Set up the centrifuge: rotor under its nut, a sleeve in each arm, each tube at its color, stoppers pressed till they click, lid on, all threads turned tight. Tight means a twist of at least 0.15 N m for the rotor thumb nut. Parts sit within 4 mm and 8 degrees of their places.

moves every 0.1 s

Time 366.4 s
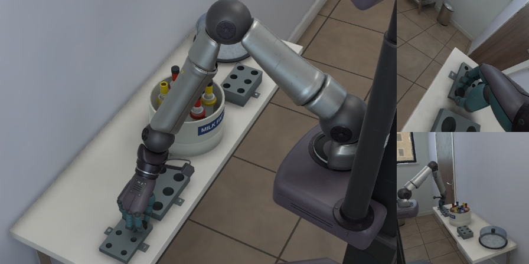C545 R463836500500600500450500413018t515528625i524561626m506561626r490540566l479539560e515707538

Rt502522494i498489497m500494497l501500497
R502499500m500492497r500500497l501500497
R502493500i498489496m499492496r500500497l501501497
R502483502t502519494r500500497l501500497e509488496
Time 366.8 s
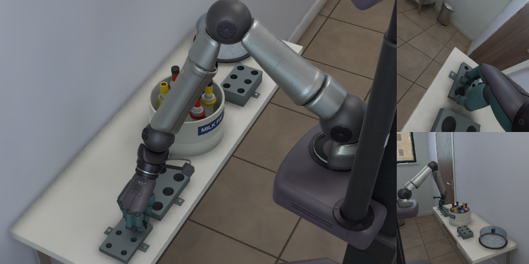C545 R463836500500600500450500413015t515531625i524560626m506562625r490540562l479539556e516707538

R502467510500502500500r500500497l500500498e519476494
R504454522500505500500r500500497l500500498e529467494
R506450537500507500500e535464497
R508451549500508500500e536467500
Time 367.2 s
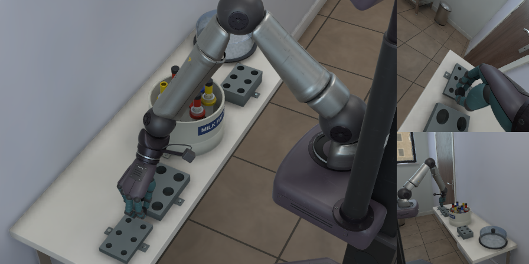C545 R464824505500600500447500415015t514531625i525560626m506561625r491540558l479540553e523698536

R508455557500509500500t503519494m500493497r499501499l500501499e534472504
R508459562500509499500e532477506
R509462565500509499500e529481507
R509464566500509500500r500501499l500501499
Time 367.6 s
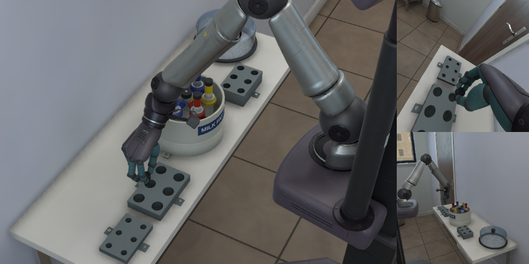C545 R466811524500600500439500421015t514531625i525560626m506561625r490540558l478541552e534690538

R509465566500509500500
R509465566500509500500
R509465566500510500500t504519494r500501499
R509465567500509500500
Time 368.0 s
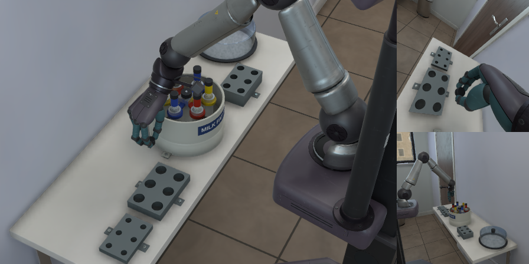C545 R468800544500600500431499427015t514531625i525560626m506561625r490541557l478541551e541686540

R510465566500509500500
R510466567500509500500
R509467567500509499500
R509469568500509499500
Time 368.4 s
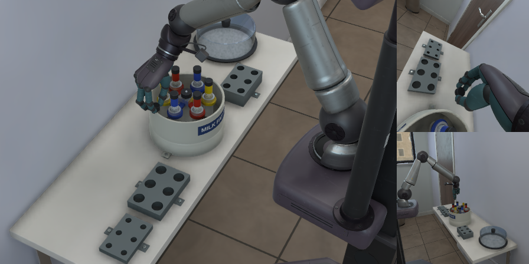C545 R471789565499600499425499434015t515531625i525560626m506561625r490542556l478541551e545685543

R509476568500509499500
R510486567500509500500e499510524
R509503557500508500500e496513526
R507517544501507500500
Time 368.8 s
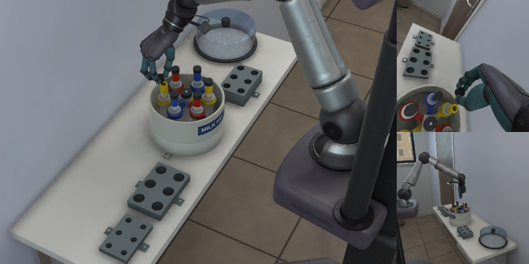C545 R473784586500600499419500442015t515531625i525560626m506561625r490542556l478541551e544688549

R504523526501505500500
R502522513501504500500
hold
R502507501
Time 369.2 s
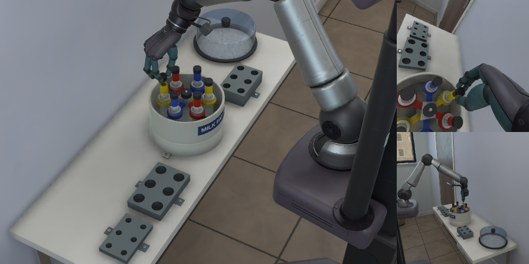C545 R474791592500600500416500446015t515531625i525560626m506561625r490542556l478541551e542691554

hold
hold
hold
hold
R500501500501500501500i497488496m500493497r500501499
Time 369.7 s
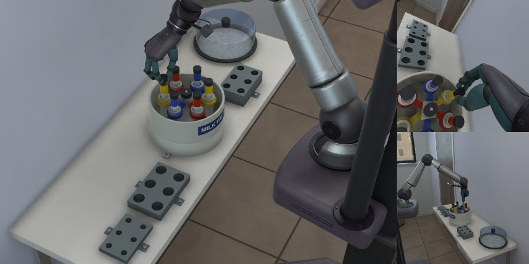C545 R474791593500600500416500446015t515531625i525560626m506561625r490542556l478541551e542691554

R500503500
R500506500
R500509500
R501511499
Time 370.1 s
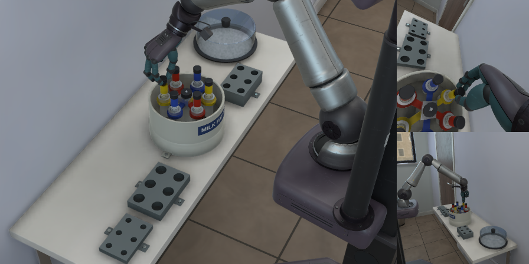C545 R474793593500600501416500446015t515531625i525560626m506561625r490543556l478541551e542692554

R501510499
R501507499
hold
hold
hold
